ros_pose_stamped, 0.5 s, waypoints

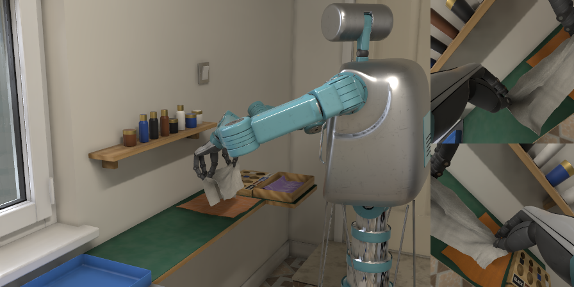R 529 -31 187, 0 -1 -100, 100 5 0, 0, tips 15 39 125, 22 52 126, 4 50 126. L 533 157 185, 0 1 -100, -100 5 0, 0, tips 15 -36 124, 21 -50 125, 4 -50 125. Base. Camera -321 1679 678, 46 -86 -21, -88 -47 -1
right_pose: {position: {x: 0.5294, y: -0.0310, z: 0.1873}, orientation: {x: 0.691, y: 0.723, z: -0.003, w: 0.002}}
right_gripper: {position: 0.0000}
right_thumb: {thumb_x: 0.0149, thumb_y: 0.0393, thumb_z: 0.1250}
right_index: {index_x: 0.0216, index_y: 0.0520, index_z: 0.1260}
right_middle: {middle_x: 0.0039, middle_y: 0.0504, middle_z: 0.1258}
left_pose: {position: {x: 0.5329, y: 0.1570, z: 0.1851}, orientation: {x: -0.689, y: 0.725, z: 0.003, w: 0.003}}
left_gripper: {position: 0.0000}
left_thumb: {thumb_x: 0.0153, thumb_y: -0.0355, thumb_z: 0.1240}
left_index: {index_x: 0.0207, index_y: -0.0505, index_z: 0.1254}
left_middle: {middle_x: 0.0039, middle_y: -0.0497, middle_z: 0.1248}
base: {forward: 0.0000, left: 0.0000, turn_left: 0.000}

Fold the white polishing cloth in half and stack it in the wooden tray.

right_pose: {position: {x: 0.5290, y: -0.0318, z: 0.1875}, orientation: {x: 0.691, y: 0.723, z: -0.003, w: 0.001}}
right_thumb: {thumb_x: 0.0158, thumb_y: 0.0520, thumb_z: 0.1207}
right_index: {index_x: 0.0203, index_y: 0.0421, index_z: 0.1222}
right_middle: {middle_x: 0.0047, middle_y: 0.0470, middle_z: 0.1241}
left_pose: {position: {x: 0.5326, y: 0.1565, z: 0.1855}, orientation: {x: -0.689, y: 0.725, z: 0.003, w: 0.004}}
left_thumb: {thumb_x: 0.0159, thumb_y: -0.0452, thumb_z: 0.1211}
left_index: {index_x: 0.0201, index_y: -0.0433, index_z: 0.1226}
left_middle: {middle_x: 0.0041, middle_y: -0.0474, middle_z: 0.1236}
base: {forward: -0.0305, left: -0.1495, turn_left: -0.004}
